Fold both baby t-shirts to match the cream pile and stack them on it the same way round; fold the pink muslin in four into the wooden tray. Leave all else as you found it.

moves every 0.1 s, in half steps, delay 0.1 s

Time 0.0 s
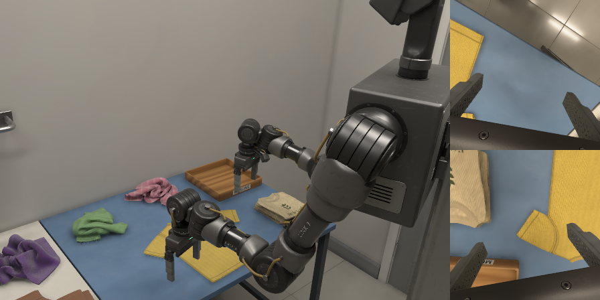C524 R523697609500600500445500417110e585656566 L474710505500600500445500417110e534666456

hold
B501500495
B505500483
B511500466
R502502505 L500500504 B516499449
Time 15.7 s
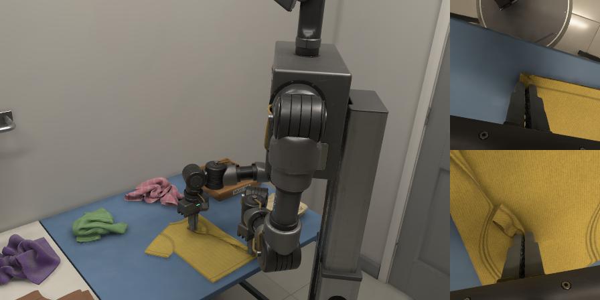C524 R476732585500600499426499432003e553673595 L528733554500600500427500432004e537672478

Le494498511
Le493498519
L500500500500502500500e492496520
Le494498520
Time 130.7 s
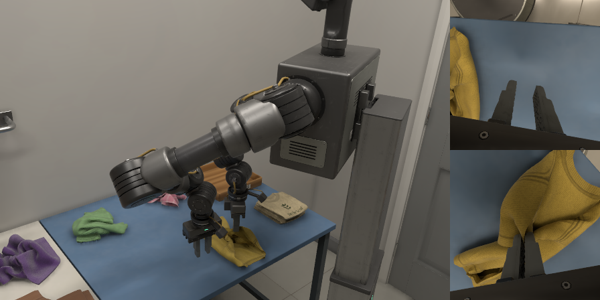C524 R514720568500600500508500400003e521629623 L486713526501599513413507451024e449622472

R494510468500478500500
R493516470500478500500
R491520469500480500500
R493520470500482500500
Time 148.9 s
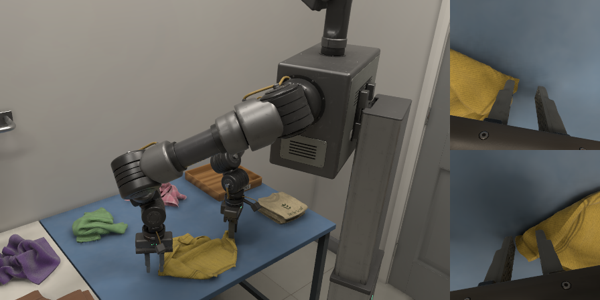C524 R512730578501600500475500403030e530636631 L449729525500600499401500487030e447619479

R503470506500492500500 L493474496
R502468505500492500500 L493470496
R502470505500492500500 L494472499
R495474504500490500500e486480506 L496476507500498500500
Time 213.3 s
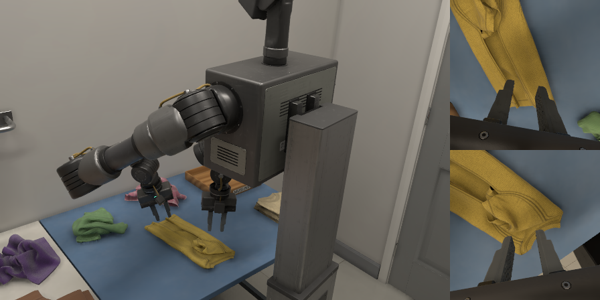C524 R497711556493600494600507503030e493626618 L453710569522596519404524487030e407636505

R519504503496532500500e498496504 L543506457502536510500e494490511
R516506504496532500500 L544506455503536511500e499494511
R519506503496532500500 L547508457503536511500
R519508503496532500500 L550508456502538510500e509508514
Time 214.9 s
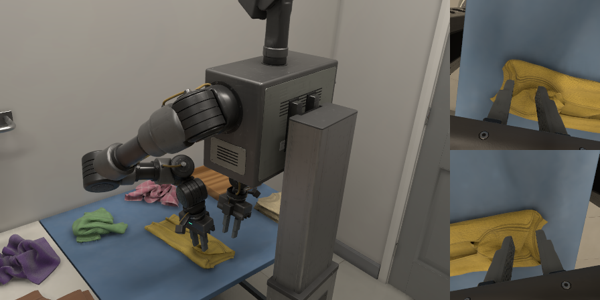C524 R509717557488599490572502431030e502636623 L486717538512599511427502569030e416640522

R500500500 Le501496507
L498500499
hold
R500500500500500500510 L500500500500500500510
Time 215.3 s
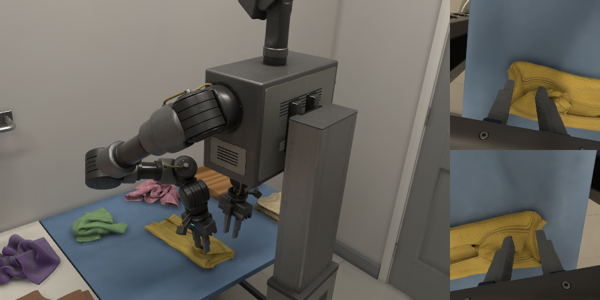C524 R509717557488599490572502430030e502636623 L486717537513599511429502570030e416640523

R501506498 L504506500499500502500
R498516495 L508516497
R497528492498500499500 L513526496
R498534490 L516532495501500503500
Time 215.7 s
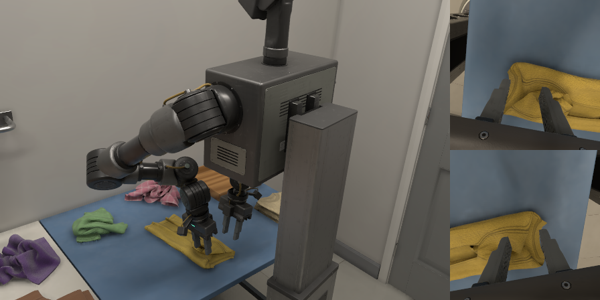C524 R509719557488599490572502430040e503638623 L487719537512599510429502570040e418642523

R499534488498500499500 L516534495
R498532490498500499500 L513532496
R498532495 L508530497
R497530496 L504530500
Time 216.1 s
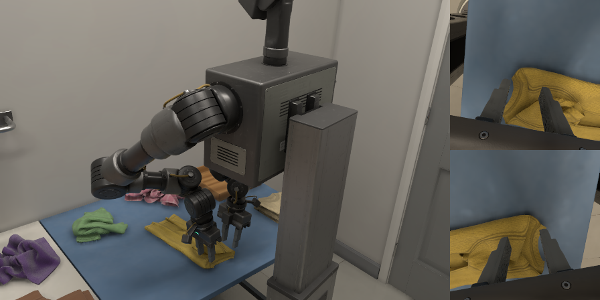C524 R508726555489599489571500430040e508643623 L490726536511599510429500570040e421647519

R498526499 L501526503
R498522499 L500522500
R500514500 L500514500502498501500
hold
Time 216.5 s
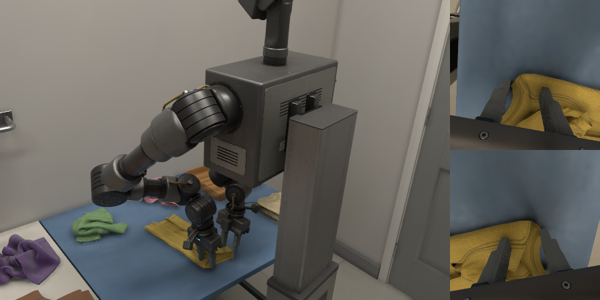C524 R508731555489599489572500430040e510645624 L490731536511599510429500570040e421650515

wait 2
R500500500
R500502500 L500502500
R500504500 L500504500
R500506500 L502504501
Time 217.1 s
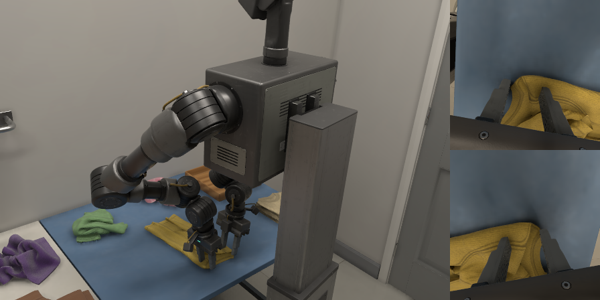C524 R508732555489599489571500430040e511646624 L490732536510599511428500570040e421650515

R499506497 L502504501
R499506497 L502506501
R501504498 L500506500
R500506500 L500506500
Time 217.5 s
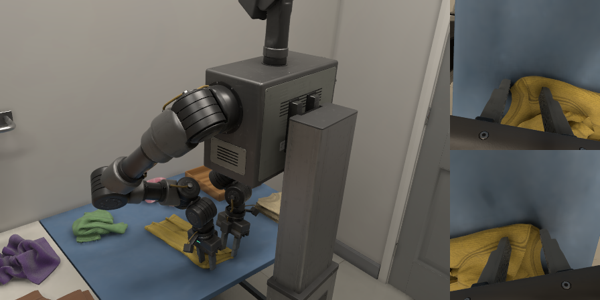C524 R508733554489599488571500430040e511646623 L491733537510599511428500570040e422651514

R500506500
R500506500 L502506501
R500504500 L502506501
R498506499 L500506500
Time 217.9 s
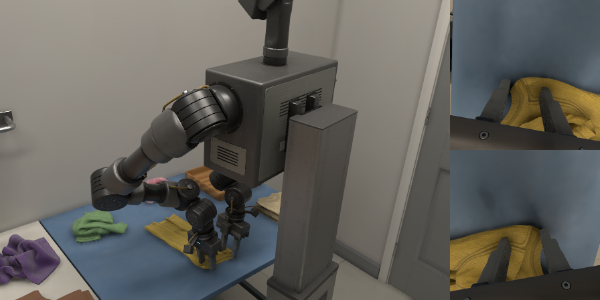C524 R508734554489599489571500430040e512647623 L491734537510599511428500570040e422651514

R498506499500500500495 L500506500500500500494
R497506501 L499506502
R497506501499500497494 L499504502498502499496
R496504503 L498504504
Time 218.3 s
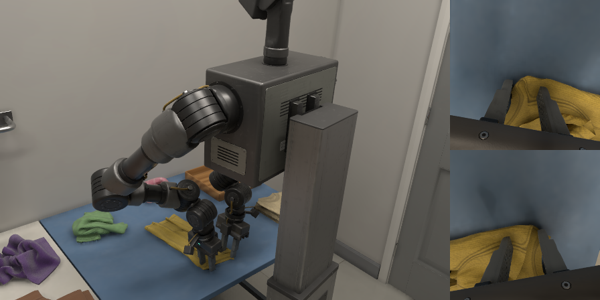C524 R507734554488599489571501430031e511647623 L491734537510599512428499570032e422651514

R498504504 L496504503498500499496
R498504504500500500497 L495504504
R495504504500500500492 L496504503501500498496
R495504504 L495504504
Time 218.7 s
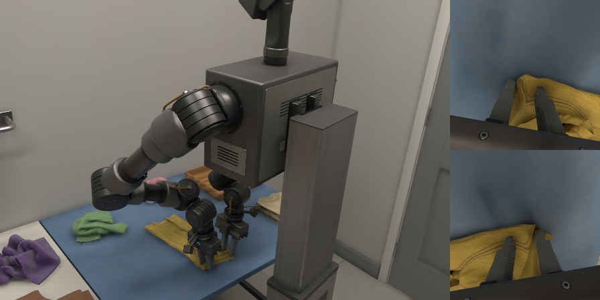C524 R507734555489599489571501430023e511646623 L490734538510599511429499570024e422651514

R495504504 L496504503498500499496
R495504504498500499497 L495504504
R495504504500500500492 L495504504498500499496
R495506504 L495504504
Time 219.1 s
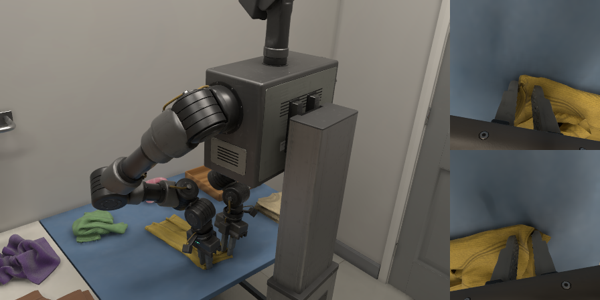C524 R506734556489599489571500430015e511646624 L490734538510599511429500570016e421650514

R495506504 L495504504500500500496
R495504506498502499497 L495504504
R495504506498502499493 L495506504500500500496
R495506506500500500500 L493504505
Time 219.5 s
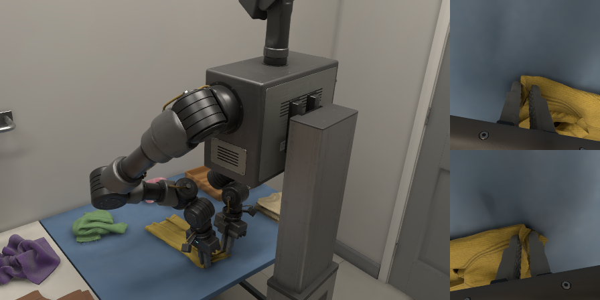C524 R506734556489599489571500430007e511645625 L489734539510599511429500570009e421650514

R495506506500500500493 L494504503
L494506503
R497504505500500500500
R497506505 L494506503
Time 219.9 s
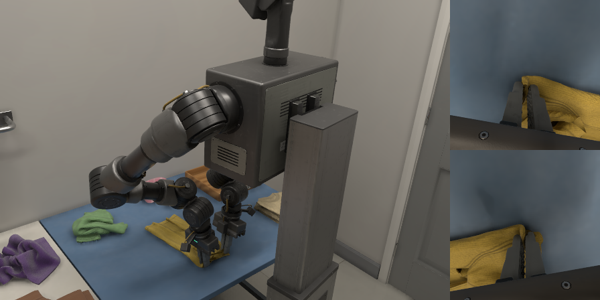C524 R505734557489599488571500430004e512645626 L488734540511599511429500570008e420649514

hold
hold
L497504501
R498504504
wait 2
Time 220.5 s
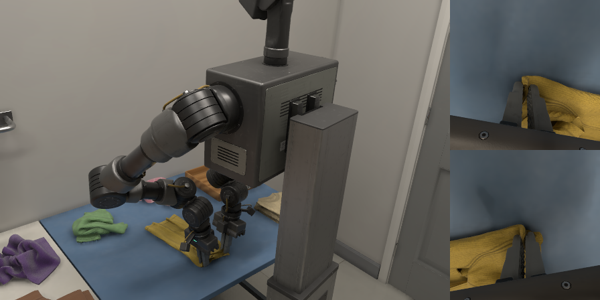C524 R505734557489599488571500430004e512645626 L488734540511599511429500570008e420649514

hold
R493496510 L491496504
R486486518 L483486511
R479476523 L476476519
R479470523 L476470521500500500495
